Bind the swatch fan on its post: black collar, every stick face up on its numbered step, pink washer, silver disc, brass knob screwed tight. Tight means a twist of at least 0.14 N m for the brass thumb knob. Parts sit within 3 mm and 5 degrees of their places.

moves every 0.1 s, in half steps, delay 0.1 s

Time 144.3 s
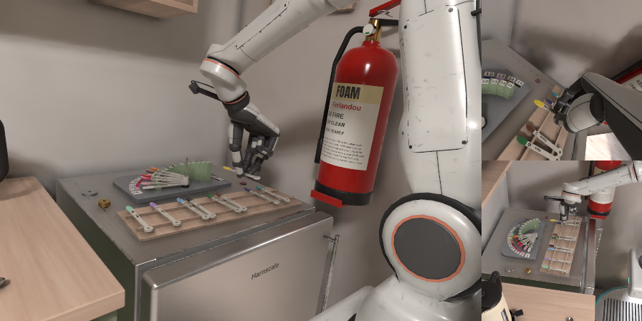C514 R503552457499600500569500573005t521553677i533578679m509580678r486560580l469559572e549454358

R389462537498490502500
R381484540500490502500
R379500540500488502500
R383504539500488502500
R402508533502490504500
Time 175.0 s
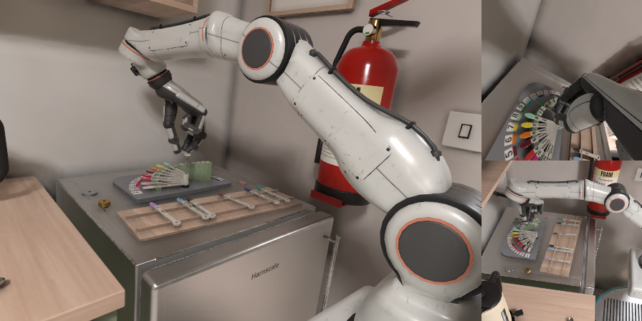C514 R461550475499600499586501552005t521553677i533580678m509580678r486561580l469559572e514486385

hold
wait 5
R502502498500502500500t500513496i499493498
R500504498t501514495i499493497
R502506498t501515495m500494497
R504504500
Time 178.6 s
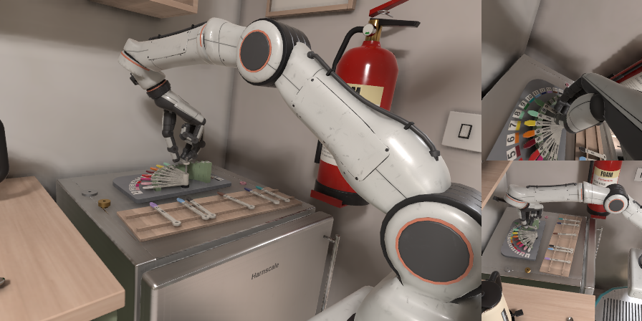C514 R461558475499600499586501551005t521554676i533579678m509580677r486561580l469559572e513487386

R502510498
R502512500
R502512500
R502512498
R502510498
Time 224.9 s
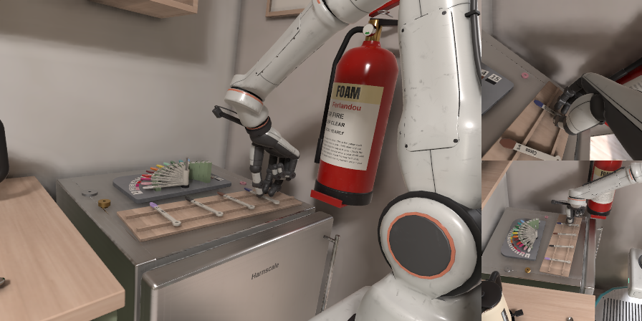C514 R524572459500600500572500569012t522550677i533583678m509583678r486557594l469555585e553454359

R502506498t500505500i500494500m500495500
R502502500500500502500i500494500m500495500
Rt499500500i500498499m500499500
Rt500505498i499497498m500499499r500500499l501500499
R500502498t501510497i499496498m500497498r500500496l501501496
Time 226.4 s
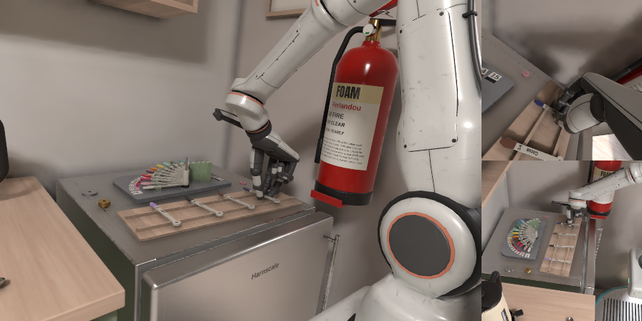C514 R524572459499600500572501569005t521553676i534579678m509580677r486558582l469558574e553453358

R502474500
R500480500500500498500r500502498
hold
R500496498
hold
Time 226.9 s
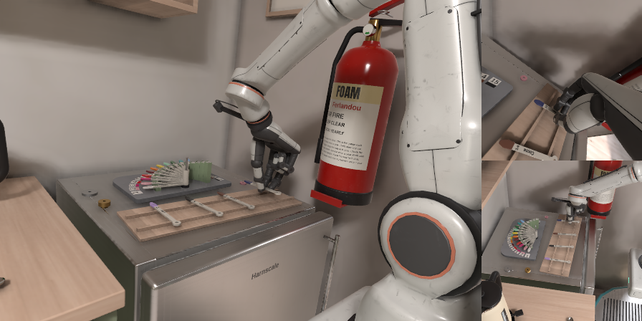C514 R524567459500600500572500569005t522553676i534579678m509580677r486560579l469559572e554453357

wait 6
R495494493
R484490484500502502500
R462490467502504504500
R442496449504506504500
R421500432505508505500
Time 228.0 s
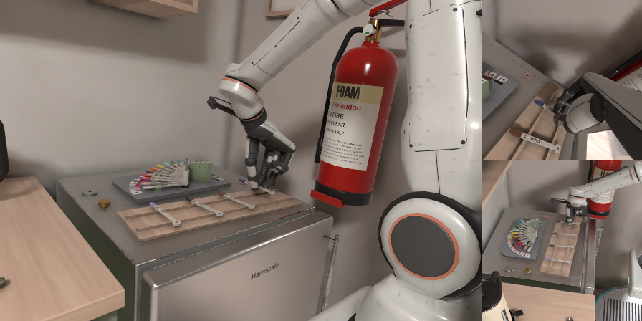C514 R516565452498600502574500567005t522553676i534579678m509580677r486560579l469559572e554452354

R410502423505510507500
R414500427505510507500
R429502439503508506500
R456508461
R478516479498502504500
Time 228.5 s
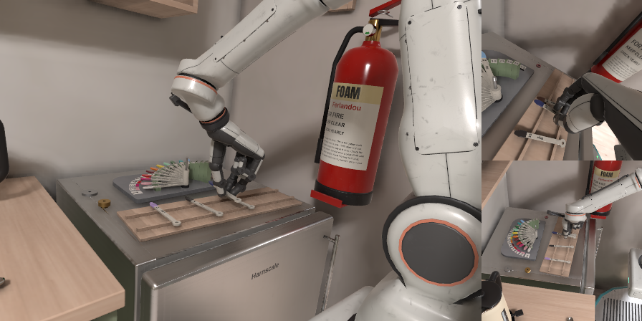C514 R496566436494600508579500561005t522553676i534579678m509580677r486560579l469559572e549453352

R493516493498500504500
R500514500
R502516500
R502518498
R502516498
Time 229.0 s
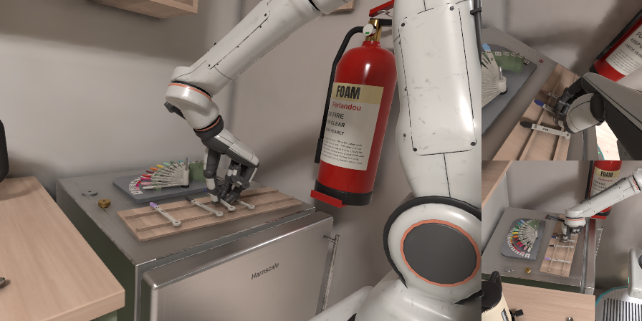C514 R495571435493600507579501561005t522553676i534579678m509580677r486560579l469559572e547453353

R502510500
R500506500
hold
hold
hold
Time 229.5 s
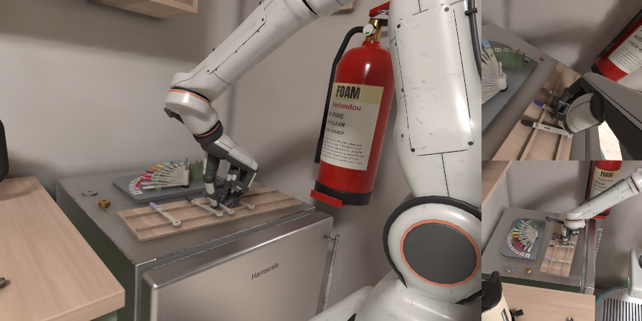C514 R495573435493600507579501561005t522553676i534579678m509580677r486560579l469559572e546454353

Rt501506498i499497499m500498499
Rt499500500i500499500m500499500
Rt500499500i500501500m500501500
Rt500499500i500502500m500502500
Rt500498500i500503500m500503500
Rt500497500i500503500m500503500
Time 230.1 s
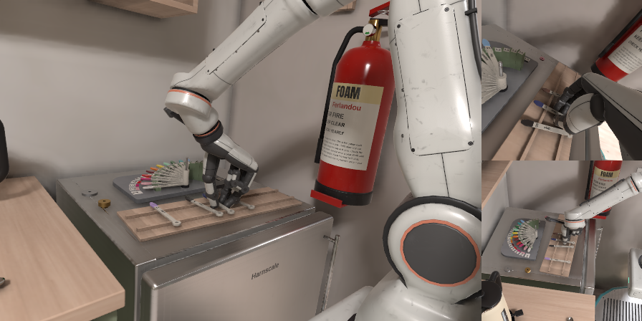C514 R495573435493600507579501561010t521550677i534581678m509582677r486560579l469559572e546454353

Ri500504500r500499501l500499501
Rr500500505l501498505
Rr500498505l500498504
Rm500501501r500498510l501498508
R502498500l500499505
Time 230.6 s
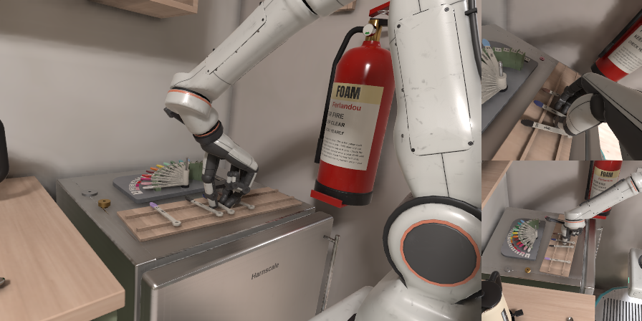C514 R495573435493599507579501561015t521548677i534585678m509584677r486558586l469557577e546454353

Rr500499506l501500504
Rr500500503l501500502
R502498498m499501500r500500502l501500502
R502492498t500502500i500498500m499499500r500500502l500500502
R502480500m500499500l500500502
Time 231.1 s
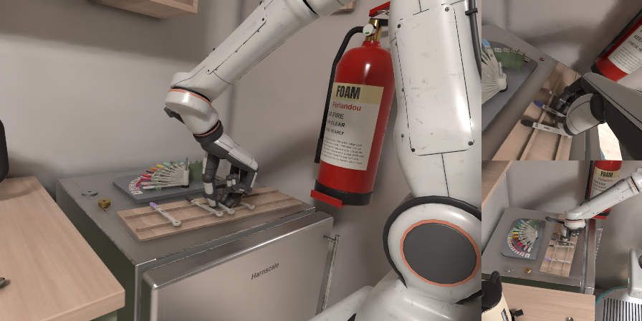C514 R495573435493600507579501561015t521548677i534585678m509585678r486557593l470556583e546454353

R502470500500490500500
R502468500500472500500l501499501
R502476500500454498500
R502486500498442498500
R502494500498436498500
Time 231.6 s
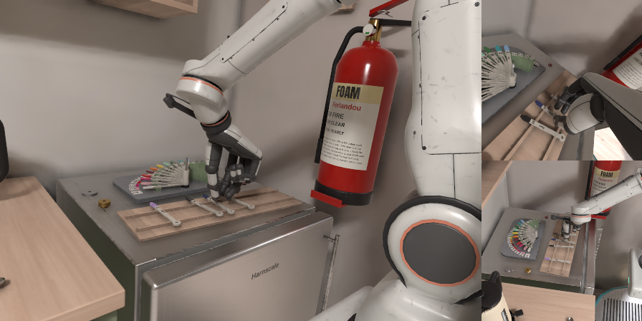C514 R495566435492600504556501583012t521550677i534583678m509584678r486557594l470555584e555451347

R504496500500434498500
R502496500500436498500
R502496500500434500500
R502496500500438500500
R502496498502448500500
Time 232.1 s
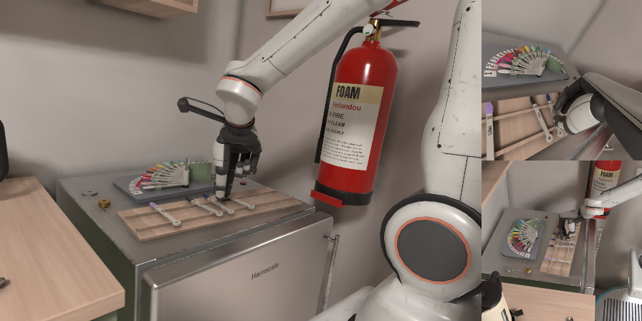C514 R495566435494600499498501600012t521550677i534583678m509584678r486557594l470555584e566450338

R500496498502454500500
R502496500500458500500
R502498502500468502500
R502498502500472502500
R502498500500472500500
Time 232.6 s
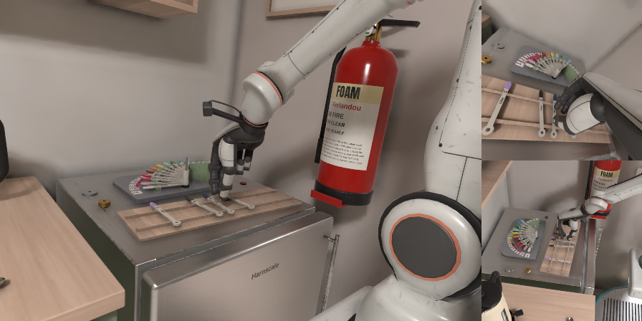C514 R495565435495600497463501593012t521550677i534583678m509584678r486557594l470555584e568450336

R500496500500472500500
R500498500500472502500
R502498500500474502500
R502498500500474500500
R500498500500472500500
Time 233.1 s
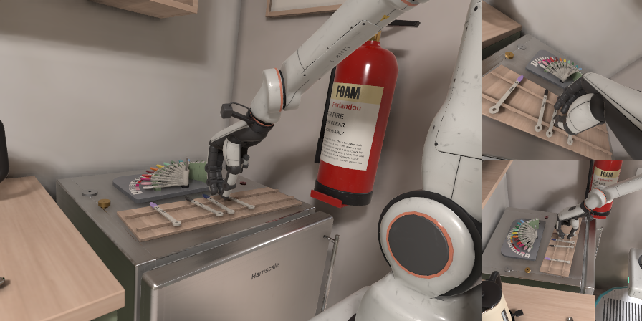C514 R495565435497600497441500580012t521550677i534583678m509584678r486557594l470555584e567450337

R500500498500470500500
R502500498500466500500
R500498500500462500500
R500496502500460502500
R500498500500452502500
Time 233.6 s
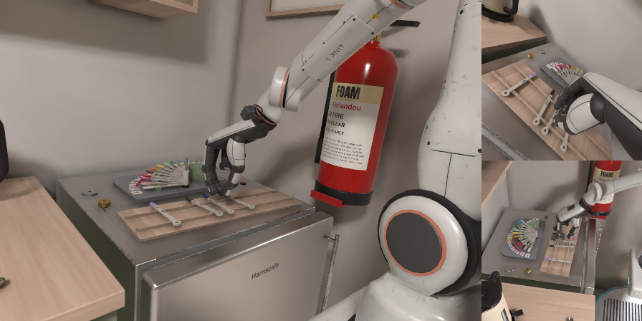C514 R495564435498600497418500557012t521550677i534583678m509584678r486557594l470555584e565450342

R500498500500444500500
R502498500500438500500
R504498500500438500500
R502498498500436500500
R502498498498434500500
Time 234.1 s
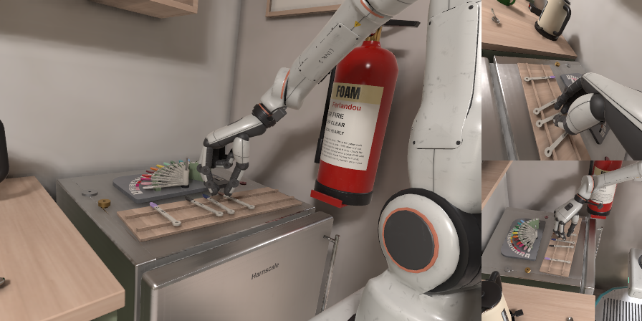C514 R494564435499600500400499503012t521550677i534583678m509584678r486557594l470555584e561452355

R502500500498434500500
R504500500498436500500
R502500498498438500500
R502502498498440498500
R502512498498458498500
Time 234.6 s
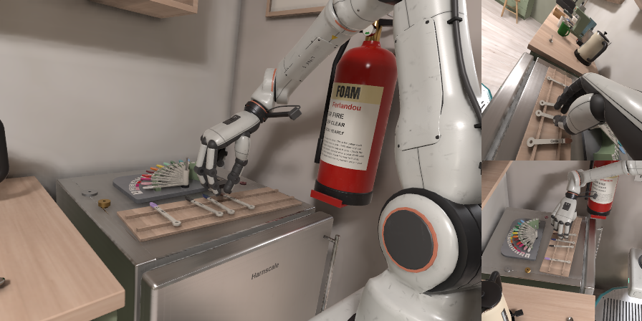C514 R494563435498600501416499446012t521550677i534583678m509584678r486557594l470555584e555457370

R502522498498480498500
R504518498498492498500
hold
hold
hold
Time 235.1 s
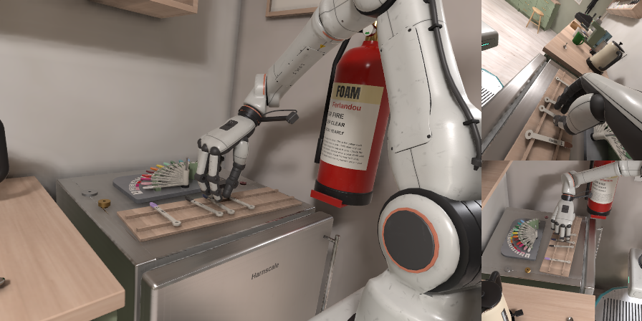C514 R494567435499600500421499438012t521550677i534583678m509584678r486557594l470555584e553459374

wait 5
R500506498
R500514498500498500500
R500520498500496500500
R500522498
R500520498
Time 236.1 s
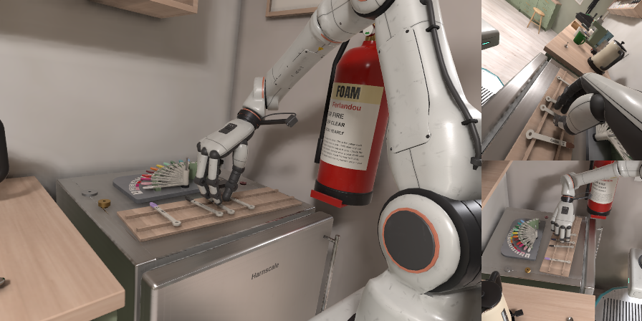C514 R494570435499600499422499437012t521550677i534583678m509584678r486557594l470555584e552460376

R500512498t500503500i500496500m500497500
R500506498t500505500i500494500m500495500
Rt500505500i500494500m500495500
R502502500t500501500i499498500m500499500
R502502500t500506498i499497498m500498498r500500499l500500499
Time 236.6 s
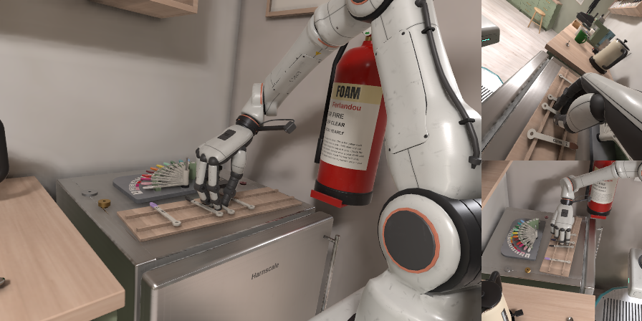C514 R494573435499600499422499437007t521552677i534579679m509580679r486557594l470555584e552460376

Rt501510496i498495497m499496497r500500496l500501497
Rt501513495i499493497m499494497l501501496
Rt501512496i499494498r500500496l501501496
Rm500495498r500500496l501501496
Rr500500496
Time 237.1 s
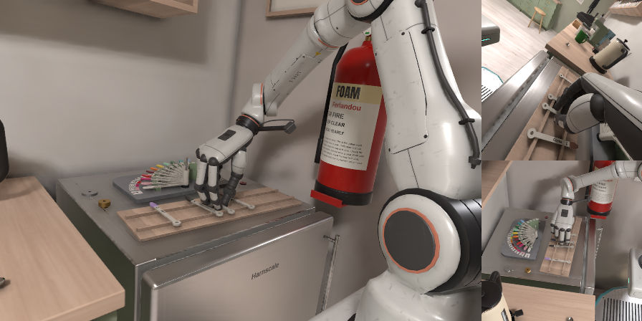C514 R494573435499600499422499437005t521553676i534579678m509580677r486557589l470556580e551460376

Rr500501496l500501497
R502498498r500501496l500501497
R502488498
R500472500r499501496l500501497
R497450510500506500500
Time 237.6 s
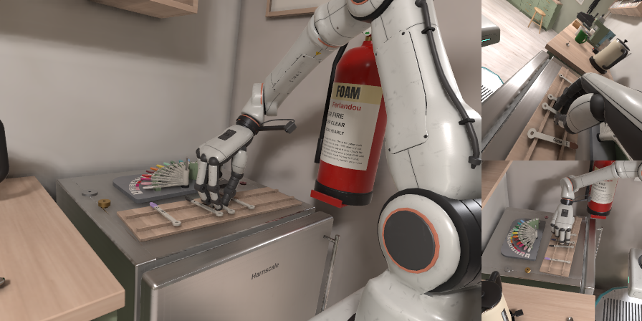C514 R494571435499600499422499437005t521553676i534579678m509580677r486558583l470558575e552460375

R493432523500514500500
R489418545500524500500r500502498l500501498
R483412562500534500500
R474420584500546500500
R468436601500554500500r499502499
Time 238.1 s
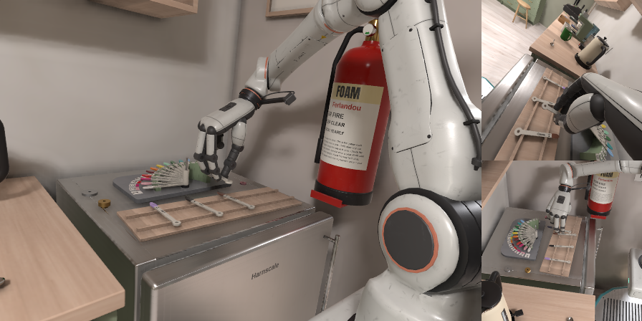C514 R491551447499600499411499455005t521553676i534579678m509580677r486560580l469560572e553459375

R465466609502558500500
R468492603504556500500
R473502590504550502500
R480506568506538503500
R489514541506524503500
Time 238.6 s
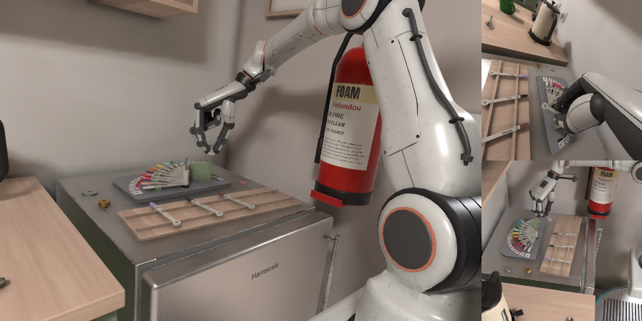C514 R482546473500600497400500502005t521553676i534579678m509580677r485561579l469560572e550465384

R494518517
R500514504504504500500
R500506500504502500500
hold
hold
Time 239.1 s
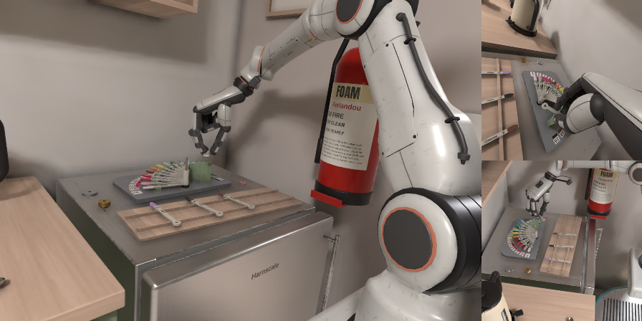C514 R481549477499600499401499511005t521553676i534579678m509580677r485561579l469560572e550465384

hold
hold
R502498498
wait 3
R472500497500502500500t501514496i498493498m499494498
R446500496500504500500
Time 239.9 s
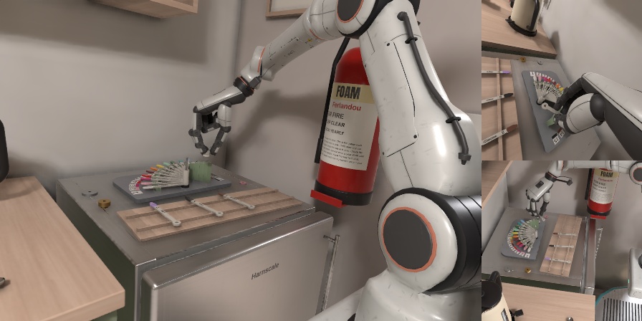C514 R479549478499600500401499511005t521553676i534579678m509580678r485561579l469560572e550465384

R440502493i498492497
R456502495m500494497
R474502495t501514495
R486502496
R494502497
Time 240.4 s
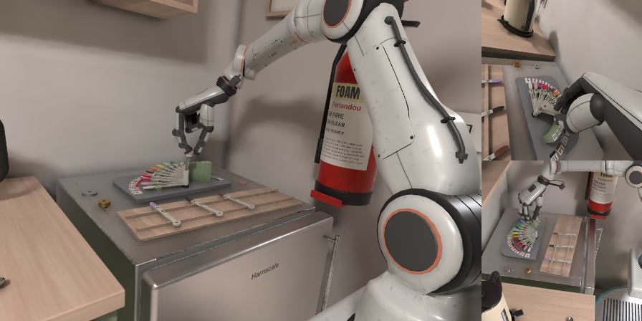C514 R468550476499600499401500512005t521553676i533578678m509580678r485561579l469560572e545467386

R498504500
R500504500
R500504498
R500502498
R502502500
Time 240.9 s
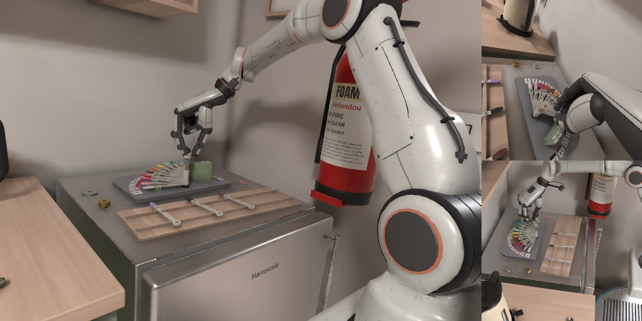C514 R468551477499600500401499512005t521553676i533578678m509580678r485561579l469560572e545468386

hold
R502500500
hold
hold
hold
R502498500
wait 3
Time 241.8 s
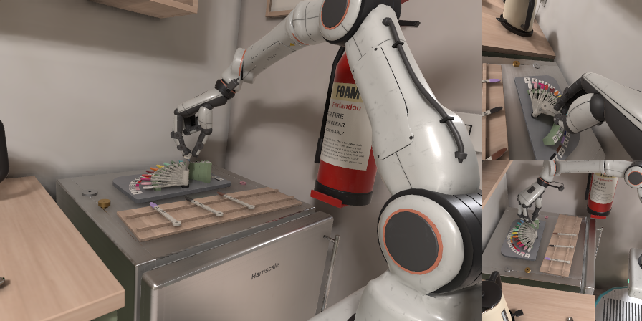C514 R468552477499600500401499512005t521553676i533578678m509580678r485561579l469560572e545468386

R502498500
hold
hold
hold
hold
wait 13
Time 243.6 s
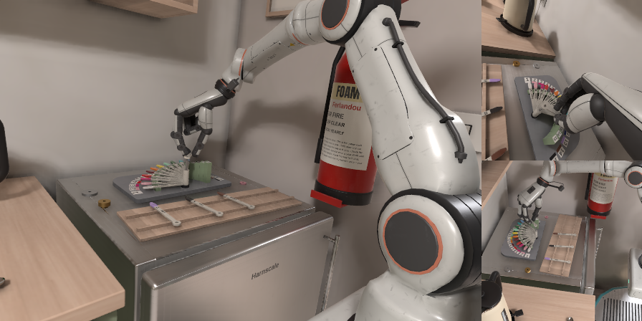C514 R468552477499600500401499512005t521553676i533578678m509580678r485561579l469560572e545468386

hold
hold
Ri499493498m499494497
hold
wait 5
R500500498
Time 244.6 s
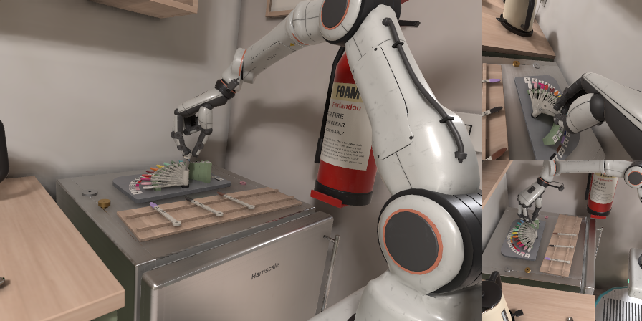C514 R468552477499600500401499512005t521553676i534579678m508580678r485561579l469560572e545468386

R500500496
R500500496
R500502498
R500506498
R502510498
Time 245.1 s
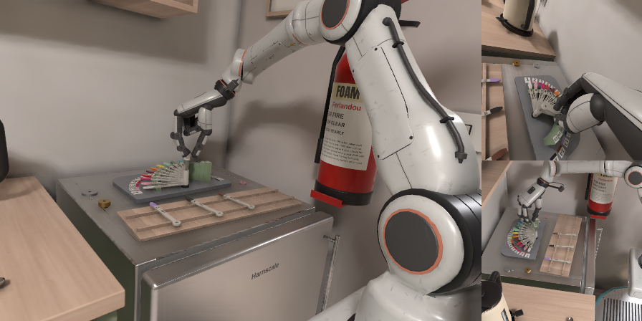C514 R468553477499600500401499512005t521553676i534578678m508580677r485561579l469560572e545468386

R502512498
R502510500
R500510498
R502510498
R502510498
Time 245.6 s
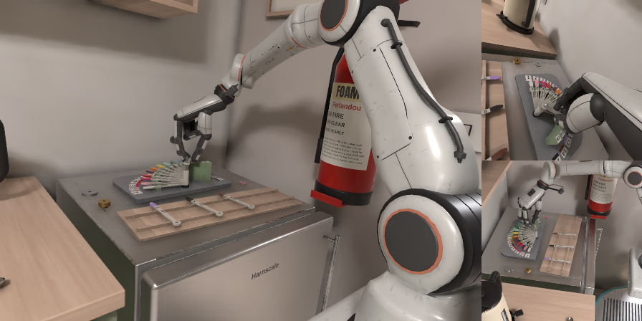C514 R468556477499600500401499512005t521553676i534578678m508580677r485561579l469560572e544468387

R502508498
R500504498
hold
hold
hold
Rt501507498i499496499m500497499
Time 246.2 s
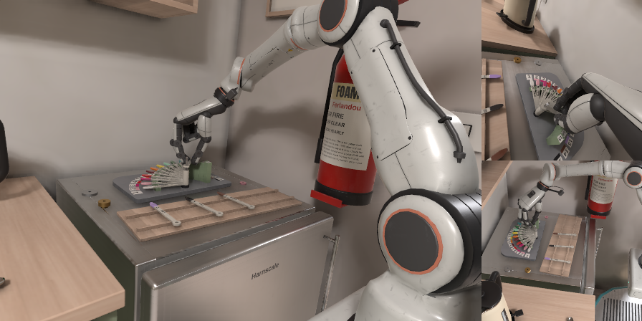C514 R468558477499600500401499512005t521553676i534578678m508580677r485561579l469560572e544469387

Rt500501500i500499500m500499500
Rt500499500i500501500m500501500
Rt500499500i500502500m500502500
Rt500498500i500503500m500503500
Rt500498500i500503500m500503500
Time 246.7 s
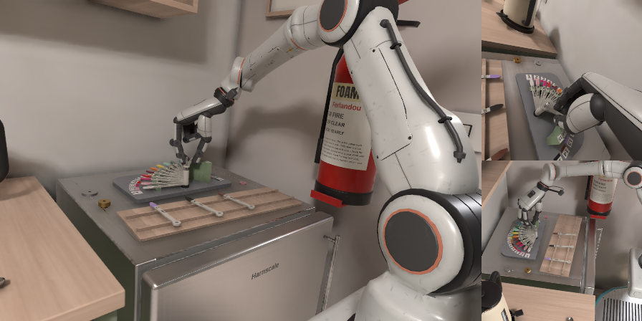C514 R468558477499600500401499512009t521551677i534581679m509582678r485561579l469560572e544469387

Rt500497500i500503500r500500501l500500501
Rt500498500i500504500r500499502l500499502
Rm500501500r500497509l501497507
Rt501500500r500498506l502497509
Rr501496506l501498505
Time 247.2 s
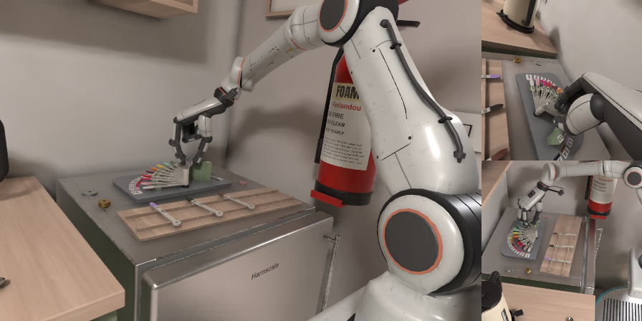C514 R468558477499600500401499512016t521548677i534586679m509585678r486558586l469557578e544469387

Rr501498505l500500502
Ri499499499l500500502
Rr500500503
R502490498r499500502l501500502
R502478498r499501502l501500502
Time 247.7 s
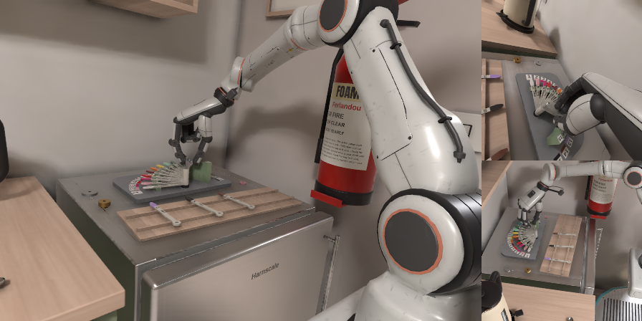C514 R468557477499600500401499512015t521548677i533585678m509585678r486556592l469556582e544468387

R501460494500498500500
R500440482500494500500r500501502l500499502
R499440454500482500500
R498466411500468500500
R496498381500458500500
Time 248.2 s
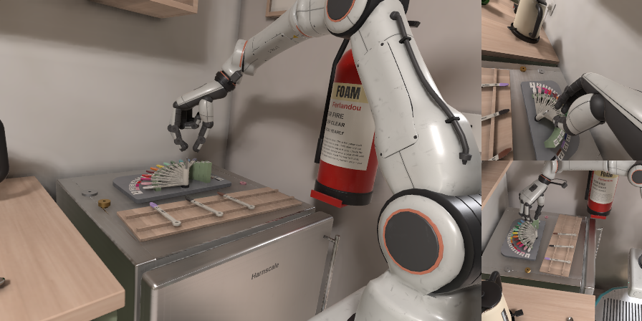C514 R467546467499600500400499499015t521548677i533585678m509585678r486557594l469556585e546464381

R495512369498452500500
R497524371496452500500t500501500i500501500
R497540371496452500500t500506499i500499500m500497499r500500498l501500499
R497548375496454498500t500501500i500501500m500499500r500500499l501500500
R496550379496454498500t500506498i500498499m500497499r500500498l501500498
